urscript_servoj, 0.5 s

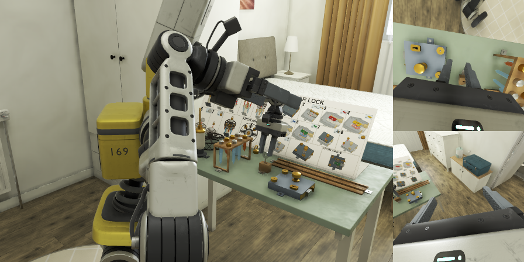R joints 42 87 45 140 -70 100 34, 252 -294 492, 90 13 -42, 24 -95 22, 110. L joints 90 61 -96 93 -76 88 -109, 423 297 126, -20 -18 -96, -63 77 -1, 30. Torso joints 359. Base. Camera 65 -882 652, 7 94 -34, 100 -8 0
servoj([0.7324, 1.5122, 0.7893, 2.4408, -1.2191, 1.7531, 0.5893]) # right
rq_move(0) # right
servoj([1.5674, 1.0580, -1.6802, 1.6297, -1.3190, 1.5377, -1.9022]) # left
rq_move(185) # left
set_torso([0.359])
set_base([0.000, 0.000, 0.0000])

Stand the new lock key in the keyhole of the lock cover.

servoj([0.7326, 1.5137, 0.7891, 2.4403, -1.2186, 1.7525, 0.5894]) # right
servoj([1.5326, 1.2780, -1.6289, 1.6232, -1.1654, 1.3917, -1.4101]) # left
set_base([0.000, 0.000, -0.0002])
